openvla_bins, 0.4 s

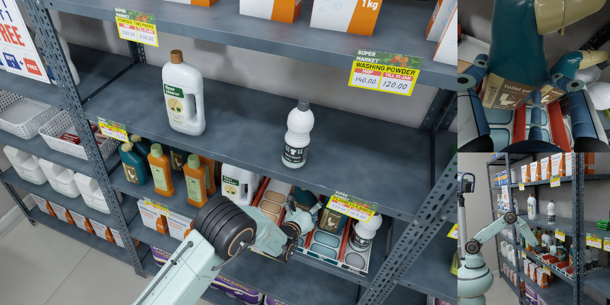R 289 187 1151, 57 -35 74, 81 39 -44, 73, tips 0 -81 144, 17 19 147, -20 18 147. Base. Camera 1071, 0 -72 -69

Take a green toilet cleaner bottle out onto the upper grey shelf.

109 136 92 127 127 126 105 128 128 128 128 128 128 128 128 128 128 128 128
